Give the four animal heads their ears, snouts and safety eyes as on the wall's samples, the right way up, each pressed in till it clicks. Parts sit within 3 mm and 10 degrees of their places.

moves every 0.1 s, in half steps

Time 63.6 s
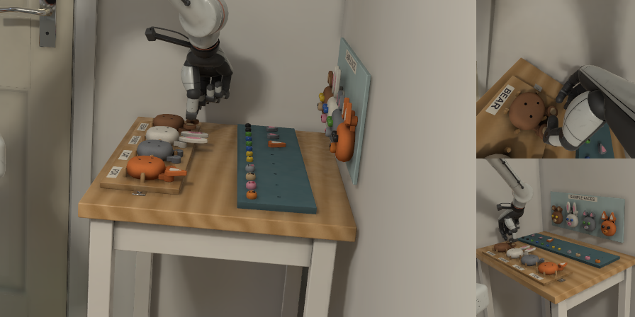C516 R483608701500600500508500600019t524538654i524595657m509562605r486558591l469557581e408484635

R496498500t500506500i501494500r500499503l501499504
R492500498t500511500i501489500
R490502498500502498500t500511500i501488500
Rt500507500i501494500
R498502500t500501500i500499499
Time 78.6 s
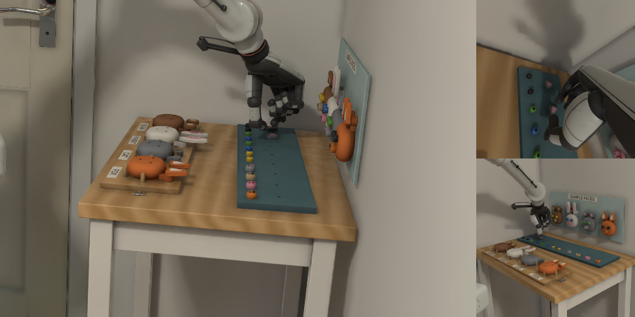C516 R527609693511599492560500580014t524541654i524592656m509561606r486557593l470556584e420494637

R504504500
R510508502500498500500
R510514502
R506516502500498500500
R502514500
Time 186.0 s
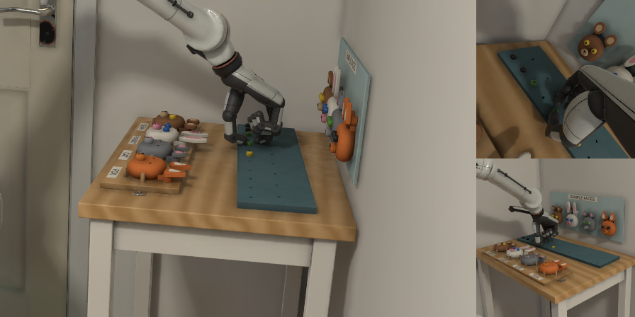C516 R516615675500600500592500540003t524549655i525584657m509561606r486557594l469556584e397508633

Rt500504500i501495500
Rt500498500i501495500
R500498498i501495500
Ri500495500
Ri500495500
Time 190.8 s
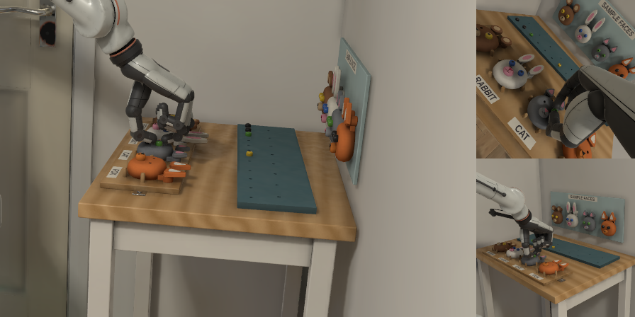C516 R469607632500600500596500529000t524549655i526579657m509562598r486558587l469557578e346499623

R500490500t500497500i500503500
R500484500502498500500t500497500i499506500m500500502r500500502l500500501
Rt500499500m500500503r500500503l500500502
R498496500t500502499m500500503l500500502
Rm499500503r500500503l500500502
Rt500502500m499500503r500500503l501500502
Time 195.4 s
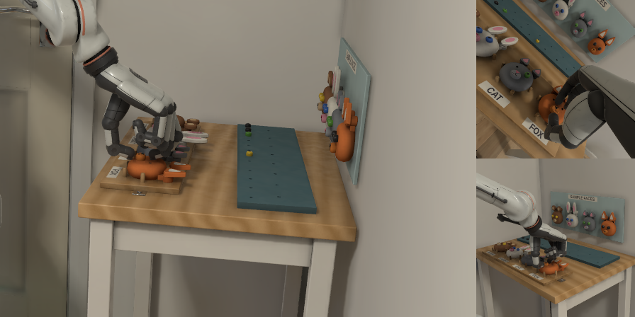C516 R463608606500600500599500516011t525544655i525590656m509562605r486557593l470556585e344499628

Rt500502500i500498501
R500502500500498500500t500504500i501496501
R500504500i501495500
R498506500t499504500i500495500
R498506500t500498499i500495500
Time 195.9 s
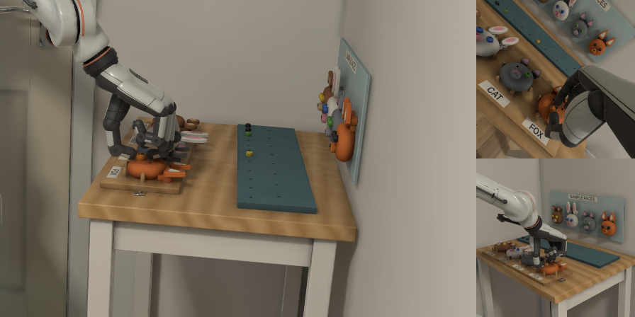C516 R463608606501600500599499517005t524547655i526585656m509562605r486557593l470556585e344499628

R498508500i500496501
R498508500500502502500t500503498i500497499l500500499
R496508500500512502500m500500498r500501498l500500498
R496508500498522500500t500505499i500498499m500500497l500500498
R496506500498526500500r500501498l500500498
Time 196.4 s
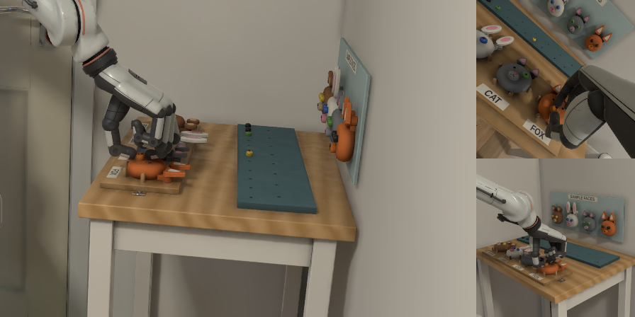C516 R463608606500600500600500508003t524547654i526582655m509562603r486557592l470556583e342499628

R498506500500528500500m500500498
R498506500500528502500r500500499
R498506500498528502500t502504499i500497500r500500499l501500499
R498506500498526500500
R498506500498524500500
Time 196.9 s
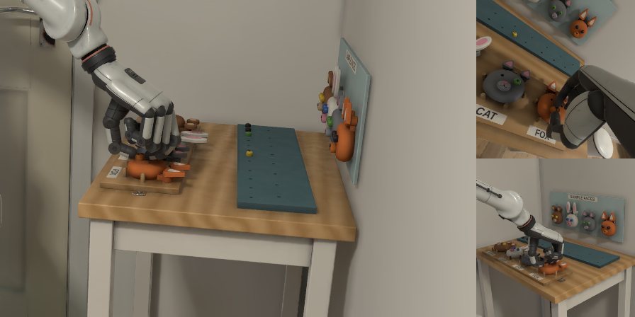C516 R463608606500600500599500483003t523548654i526582655m509562601r486557590l470556581e338500627

R498506500498516500500t503506498i501496499m500500498r500500498l500501499
hold
Rt504507498i501495499l500500499
Ri501494498m500500499r499501499
Rt503506498i500495498l500500499
R498504500t501502499i500498499r500500501l500501500
R498500500t500499500i500501500m500500501r501499501l500500501
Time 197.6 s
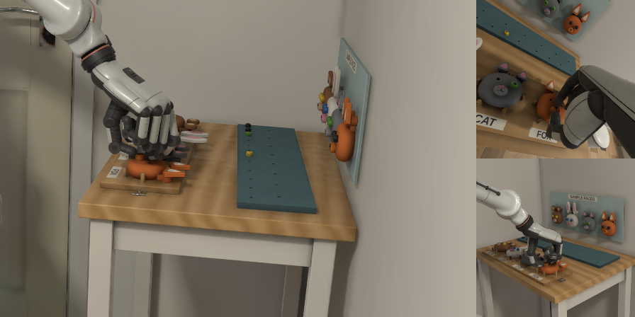C516 R463608606500600500597499476003t522548654i526582655m509562599r486558588l469557580e337500627

Rt500498500i500501500
R500496500t500498500i500502500
R500490500t500497500i500503500
R500480498t500494500i499507500m500500501
R500468498500488500500t501496501m500500503r499500502l501500502
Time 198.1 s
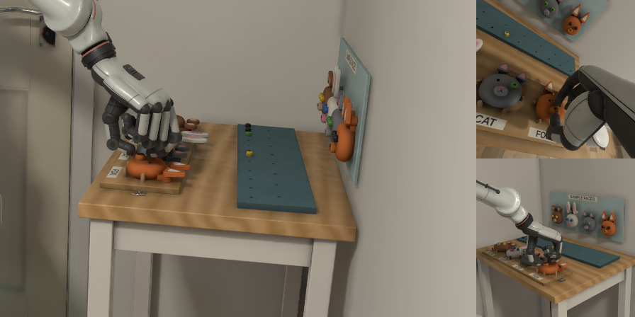C516 R462606606500600499597500476009t522543654i526587655m509562600r487557589l469556581e336501627

R500458500500476500500t502497501i499505501m500500504r499500503
R500452500502468502500l500500502
R500448500502466502500i499501501m500500502r500500503l500499502
R502462500502474500500
R500482500m500500501
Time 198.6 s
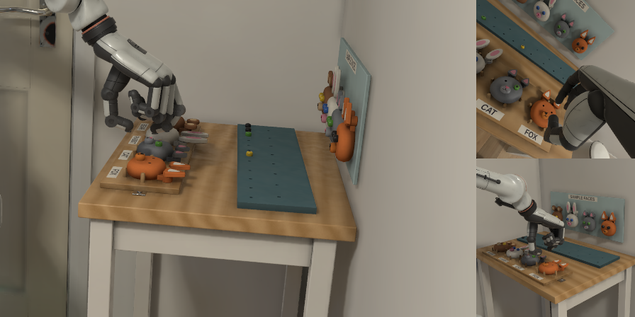C516 R463594606500600499600500502015t524540655i524592657m509562604r486557593l469555584e335501630

hold
R500500498500500500500
hold
hold
Rt500499502i500503503m499500502
Rt500489513i498515515m499501518r500500505l501500502
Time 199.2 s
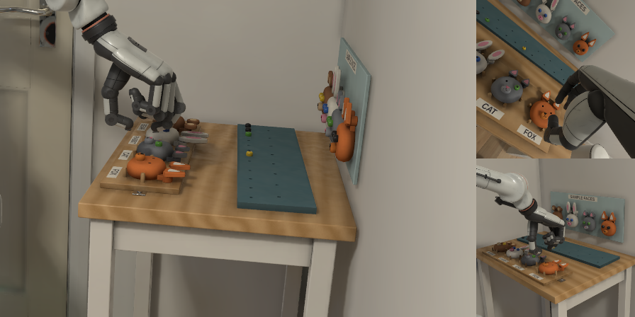C516 R462594606500600500600500503017t524539656i524595660m509561607r486557594l469555584e335501630

Rt500470521i500535521m497523551r499504539l503494520
Rt500456517i505546514m497565565r494543573l498517557
Rt499460507i506535504m497580548r494581567l491565564
Rt498477500i505514500m500559517r496576533l485591534
Rt498490498i502506499m501527501r502546505l490569501
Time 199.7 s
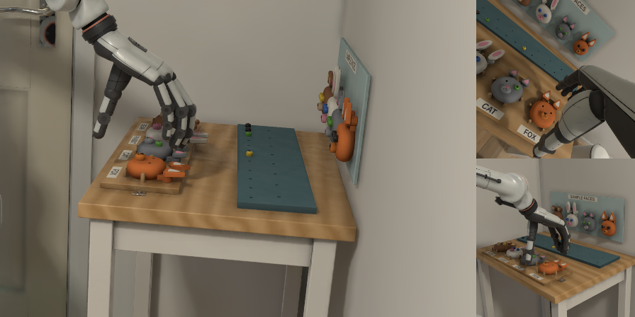C516 R463594606500600500600500503136t522487676i529646678m505644678r480636675l459630653e335501630

Rr502521498l500527493
Rt499501500i501500500m500500499r502506498l503502499
R500500500500492500500t499508501i500494501m500492500r500493499l503492504
R500500500500482500500t500513501i500489500m500487500r500489500
R500500502500476500500t500513500i500492499m500487500r500488500l500495503
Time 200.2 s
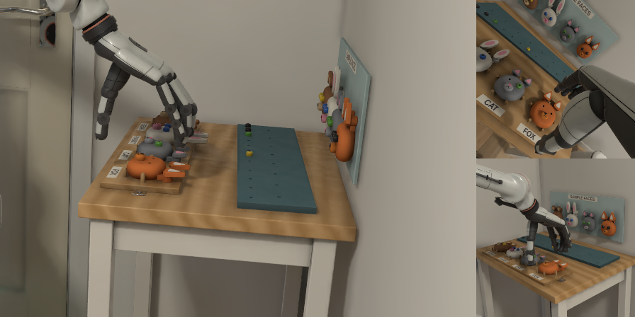C516 R462594606500600499599500512118t522496677i529636680m506637678r482638673l461636651e336501630

R502498500500474500500t500511500i500496498m500487500r500489500l500492503
R502500500502474500500t500512500i500494499m500487500r500489500l500490503
R500500500502476500500t500513500i500488500m500488500r500488500l500489502
R500500500500476500500t500511500i500488500m500488500r500488500l499491500
R500500500500474500500t500510500i500488500m500488500r500488500
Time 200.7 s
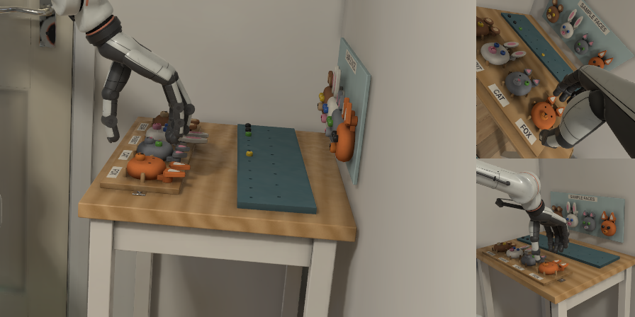C516 R463594606501600499593500536083t522515677i529622678m506617678r482618673l461618656e342500629

R500502500500474502500t500510500i500488500m500488500r500488500l500492499
R500500500502476502500t500509500i500488500m500488500r500488500l500490500
R500500500502474500500t500509500i500488500m500489500r500488500l500489500
R502500500500474500500t500509500i500488500m500489500r500488500l500489500
R500500500500474502500t500510500i500488500m500496500r500494500l500496500
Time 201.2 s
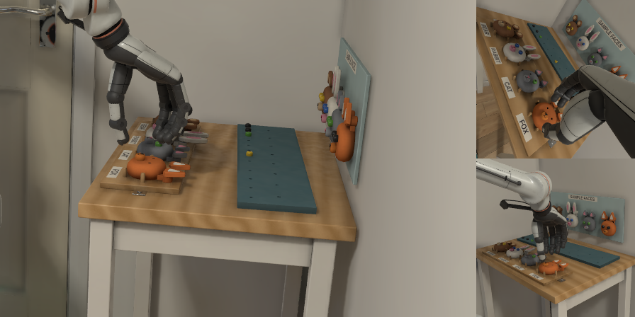C516 R463594606500600499581500558048t522530677i529602678m506598678r482599673l461602655e350498626

R500500500500476502500t500509500i500495500m500496500r500496500l500495500
R500502500502476500500t500504500i500495500l500497500
R500500500502474500500t500499500i501500500m499500500
R500500500500474502500t500510498i500493499m500498500
R502500500500474502500t500502500i500499500m500499500
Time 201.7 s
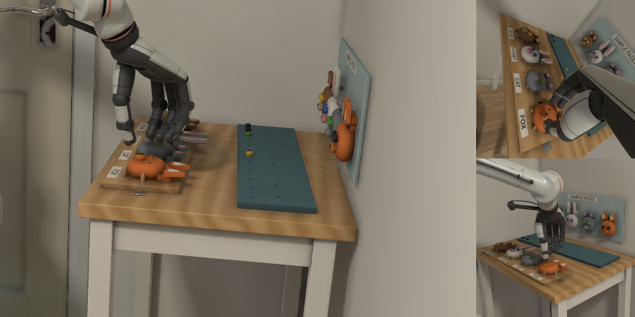C516 R463594606500600500565500576033t522540676i530593678m506595678r482596673l461599655e357498623

R500502500500474500500t501510498i500495499m500497499
R500502500500474500500t500497500i500502500m500500501
R500502500500476502500t500497501m500501501
R500500502502474502500t499495501
R500500500502474500500
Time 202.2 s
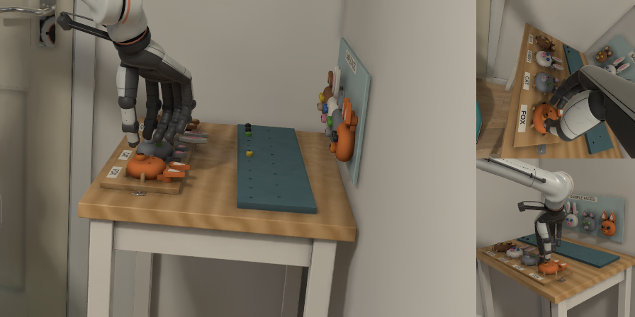C516 R463594606501600500544500590036t521538676i530595678m506595678r482596673l461599655e365498619

R500502500500474500500
R500502500500476502500
R500502500500476502500
R500502500500474502500
R500502502500474502500
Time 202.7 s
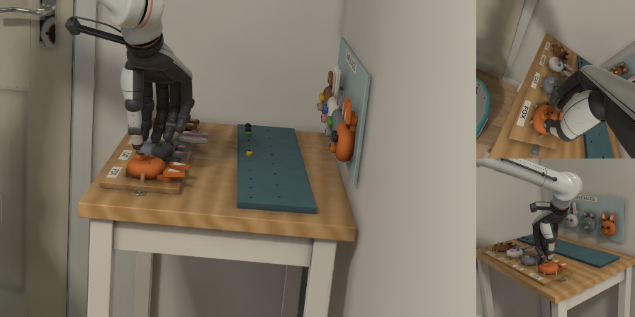C516 R463595606500600500520500598036t521538676i530595678m506596678r482596673l461599655e372499615

R500502502500476500500
R500502502500478500500
R500502500500486500500
R500504500500494502500
R500502500
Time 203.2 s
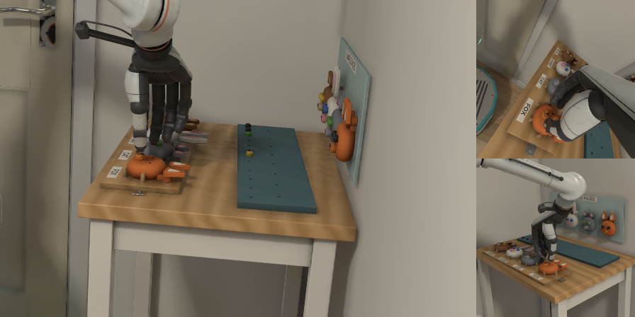C516 R464596606500600500506500600036t521538676i530595678m506596678r482596673l461599655e377501614

R500502500
R498502500
hold
hold
R500500500500500498500i500501500m500498499r500499500l500499500
R498506502502498492500m500499499r500496500l500497500
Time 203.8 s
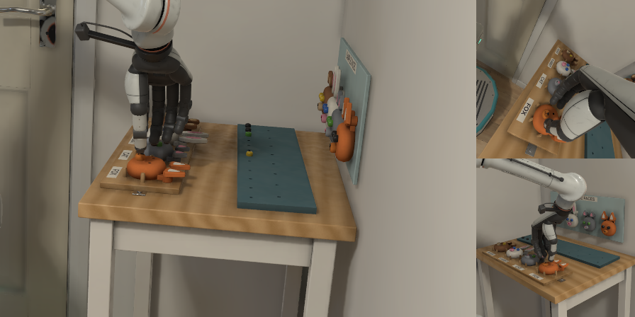C516 R464597606500600500506500600036t521538676i530595678m506595678r482596673l461599655e377501613

R496512502502496488500t501511498i500496499m500496499r500497500
R496518500502496490500t500502500i500499500m500498500
R498520500500496494500t500501500m500500501
R498520500500498498500t501516496i500492499m500496499
R500516502t500499501i500500501m500499500
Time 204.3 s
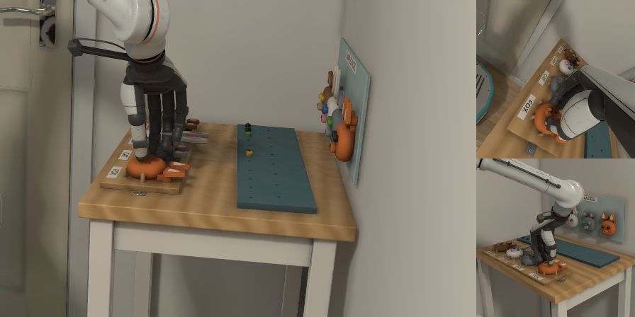C516 R464602607507600501503499600025t522546675i530592677m506592678r482593673l461596655e376500614

Rt500501500i500499500m500498500
Rt499488503i500504502m500502501
Rt499488502
Rt499488502i500501500
Rt499489502i500499499
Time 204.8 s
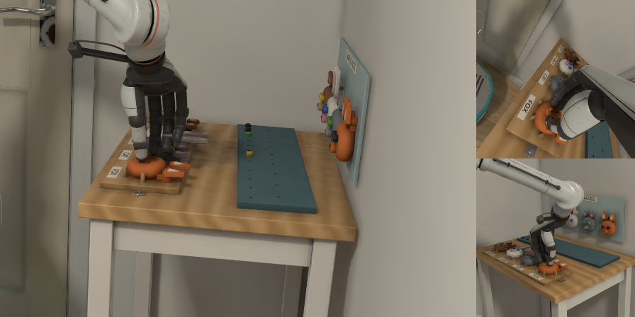C516 R464602607507600501503499600031t521540676i530593678m506592678r482593673l461596655e376500614

Rt500496501
Rt500506500i500495500m500495500r500494500l500494500
Rt501508499
Rt501504499i500495500m500495500r500494500l500494500
Ri500493499m500495500r500494500l500494500
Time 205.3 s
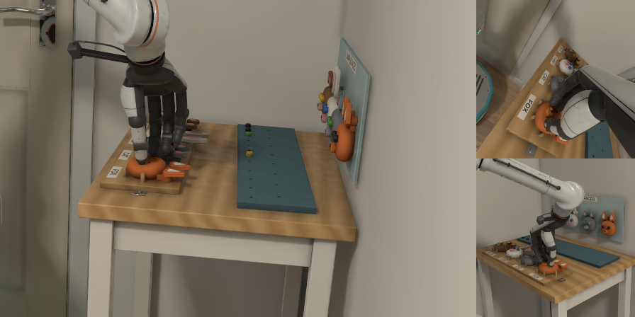C516 R464602607507600501503498600028t521540677i530591679m506587678r482587673l460590655e376500614

Ri500492499m500495500r500494500l500494500
Rm500495500r500494500l501494500
Rt500501500i500492499m500495500r500494500l501494500
Ri500491499m500495500r500494500l500494500
Ri500491499m500495500r500495500l500495500
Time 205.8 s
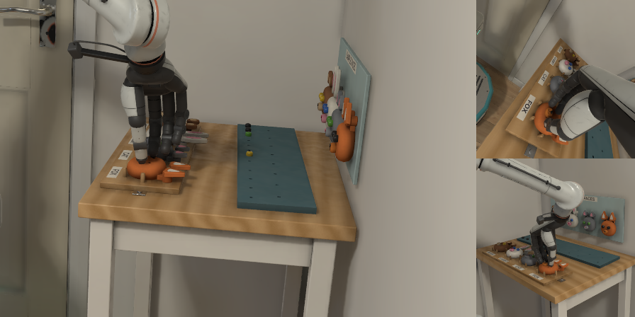C516 R464602607507600502504498600023t521539677i530588680m506579678r482577673l461580655e377500614

Ri500490499m500495500
Ri499489498m500496500
Ri499488498
Rt501510498i499488496m500498499
Rt503530491i498478492m500493496
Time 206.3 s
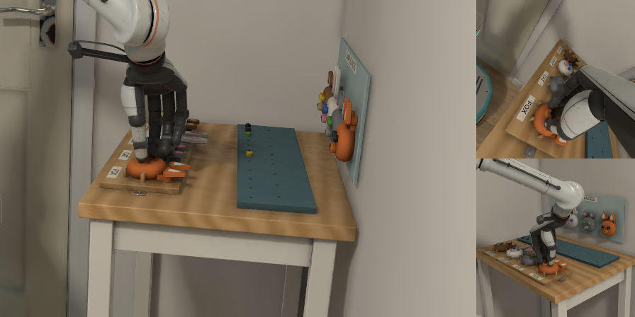C516 R464602607507600502504498600016t521541676i530584681m506573678r482574673l461577655e377500614

Rt505546482i498469487m501488494
Rt504537486i498473489m501491496r500495500l500496500
Rt505523491
Rt504518494i495474490m500496499
R500510498t504513496i498478492m500497499
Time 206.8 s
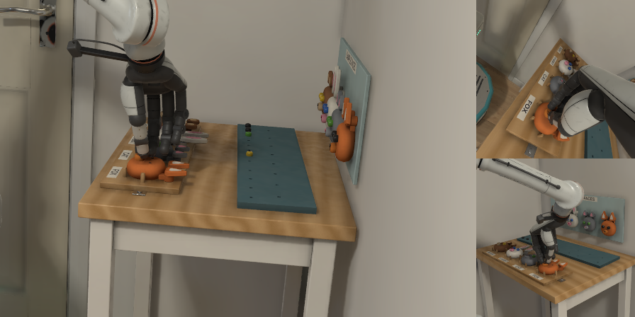C516 R464601607507600501504498600000t520556673i530579679m506567675r482570673l461573655e376500614

Rt504509498i499481494m500499500
Rt503505499i499484494
R500508496t502503499i500491497m499500500
R500504496t500501500i499500500m500499500
R498498496t500500499i499501500m500501500r500501500l500501500
R498492496t500499500i499501500m500502500r500502500l500502500
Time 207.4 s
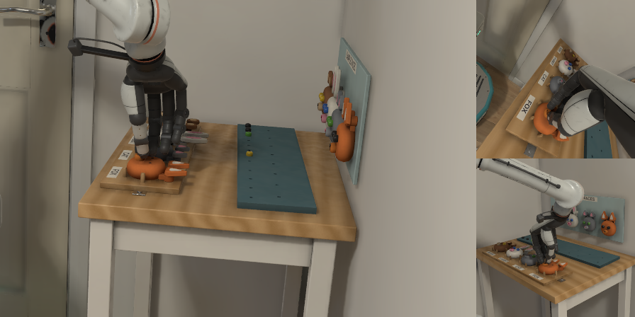C516 R464601607507600501503499600000t520554674i530581680m506567676r482570673l461573655e376500614

R500482498498494504500t500498500i500501499m500503500r500503500l500503500
R504470500498482510500t499497500i500502499m500503500r500503500l500503500
R504468502498478512500t500490501i500509499m500513501r500511500l500510500
R502484500498488508500t500484502i500513499m500521501r500521500l498519500
Rt501480502i500515499r500519500l500518500
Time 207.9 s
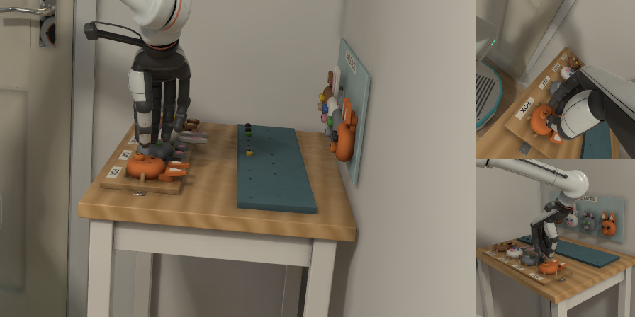C516 R464595607501600500492500600020t520544675i530590678m506582677r482583673l460586655e380502613

R498500500t501480502i500515500m500520501r500518500l501516500
Rt501484501i500513500m500519501r500514500l500516500
Rt500492500r500513500l500514500
Rt500499500
R498498502t500502500
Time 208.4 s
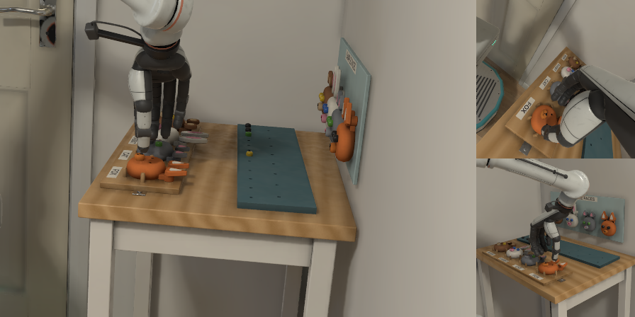C516 R464595607500600500492500600062t521523677i530607678m506607678r482607673l460610656e381502613

Rt500503500
hold
R498500500t500501500
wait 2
Rt500496501i499505501m500495498r500499499
Rt500485502i497518502m500477485r500484494l501494499
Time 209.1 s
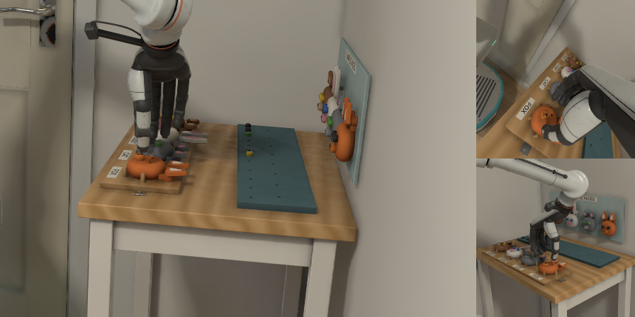C516 R464595607500600500492500600063t521523677i530611679m506603676r482607672l461611655e380501613

Rt500471501i494526501m502458458r502457469l506465488
Rt500467498i493532497m503465443r503453442l509448463
Rt500475496i495522496m503483450r503471438l507459441
Rt500487497m501497478r501493458l502482448
Rm500498491l501498471
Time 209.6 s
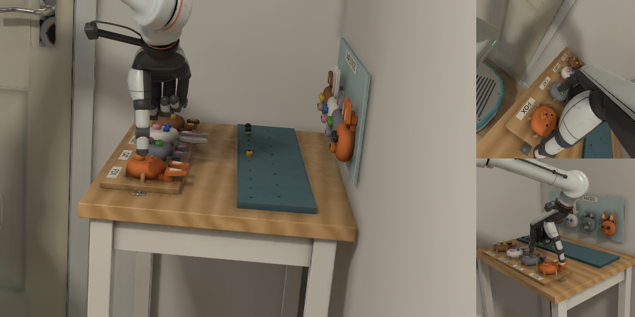C516 R464595607501600500492500600098t521485675i522646677m509562610r485556598l469554591e380501613

Rm500500495r500501495l501500494
Rr500501498l501500497
hold
hold
Rl500501498
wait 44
Rt500503501i499499500
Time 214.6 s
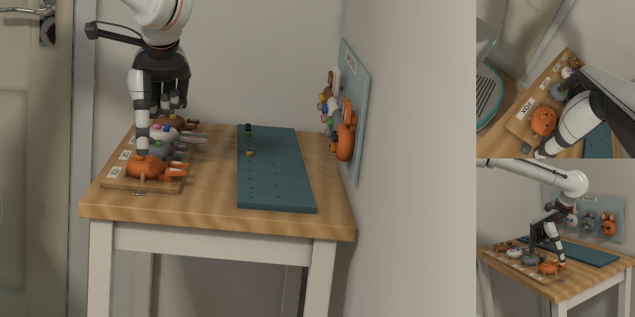C516 R464595607500600500492500600098t521484675i522646677m509562605r486557594l469556585e380501613

R498500500500498500500t500512502i499493501
Rt500517502i500489501
R500500500500498500500t500514500i500492499
R500498500500496500500t500510499i500495498
Rt500510500i500494499
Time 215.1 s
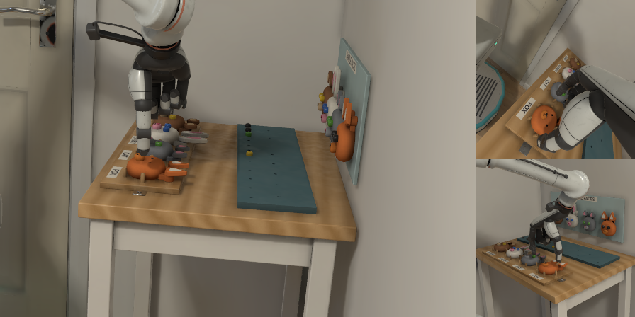C516 R464595607500600500489500599070t521505676i521631678m509562605r486557594l469556585e381502612

R498500498500498500500t500513500i500489500
R498500498500498500500t500512500i500488500
R498500500500496500500t500509499i500488500
R498500500t500508494i500488492
R500502500500498500500t500510487i500488486
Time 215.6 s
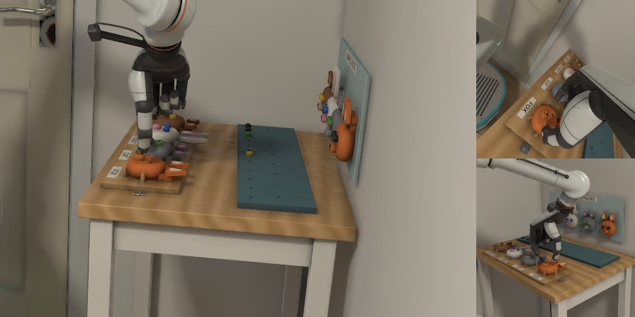C516 R463596606500600500487500599042t522523673i521609673m509562605r486557594l469556585e382502612

R500502500500498500500t500507487i502488480
R498500500500496500500i502490487
R498500500t502506490i502490494
R498502500500498500500t502511492i501492499
R498502500500496500500t502512495
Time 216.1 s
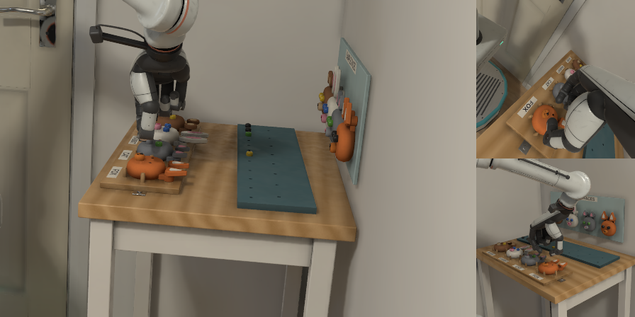C516 R463596606500600500484500599020t523536655i524593657m509562605r486557594l469556585e383502612

R498502498
R500502498500498500500t499497502
R498504498500498500500t500501498i501492497m500500498r500500498l501500499
R498504500498496500500t500500499i500499500m500500501r500500499l501500500
Rt501504498i500498499m500500501
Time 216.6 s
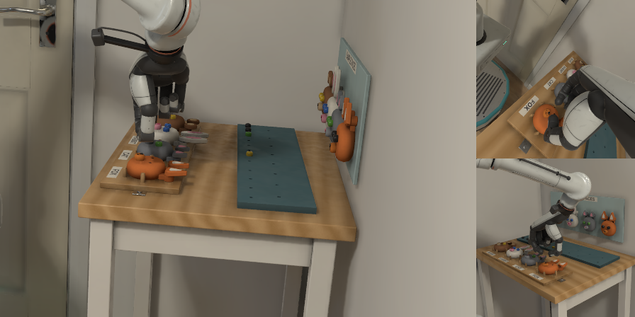C516 R463597606500600500481500598014t524540654i525589656m509562605r486557593l470556584e383502612

R500502500500498500500t500502500i499503501r500500501
R498504500500498500500
R498504500500496500500t500501501
R498502500
R500502500500498500500
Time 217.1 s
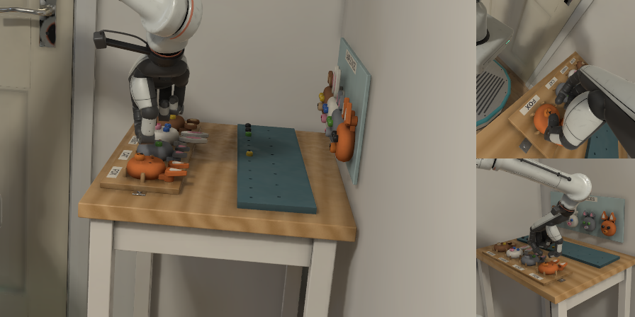C516 R463599606500600500479500598012t524542655i525591656m509562605r486557594l470555584e384503612

R500504500500498500500
R498504500500496500500
R498504498
R498504500500498500500
R498504500500496500500
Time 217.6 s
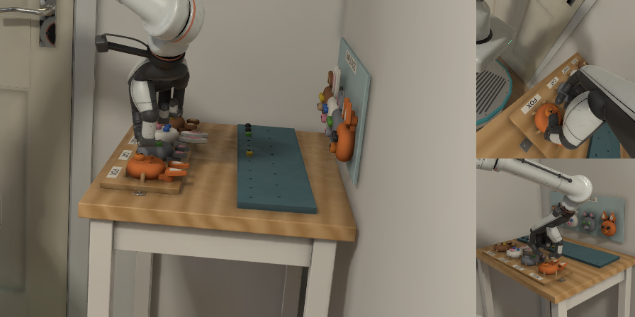C516 R463600606500600500476500597012t524542655i525591656m509562605r486557594l470555584e385503611

R498506500
R500506498500498500500
R498506500500498500500
R498504500500496500500
R498504500
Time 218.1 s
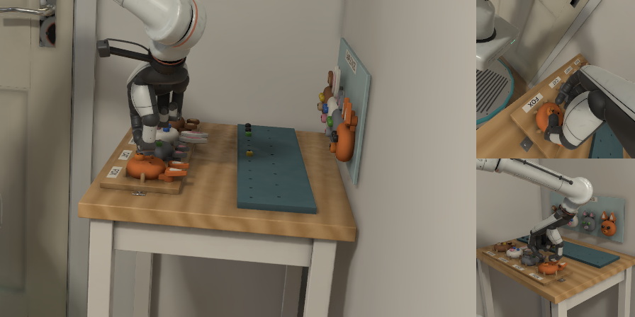C516 R463602605500600500473500596012t524542655i525591656m509562605r486557594l470555584e386504611

R500506498500498500500
R498506500500498500500
R498506500500496500500
hold
hold
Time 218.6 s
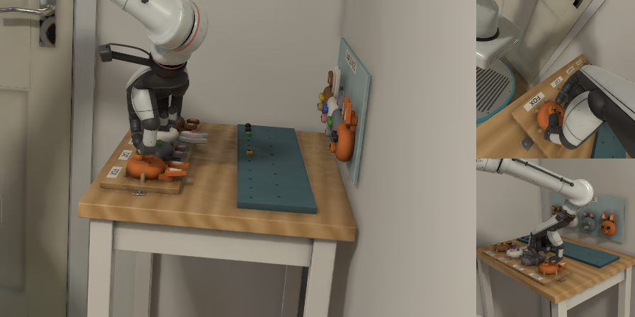C516 R463603605500600500471500596012t524542655i525591656m509562605r486557594l470555584e388504611

hold
R498504504
R498508508
R498512508
R498514504
R498514502
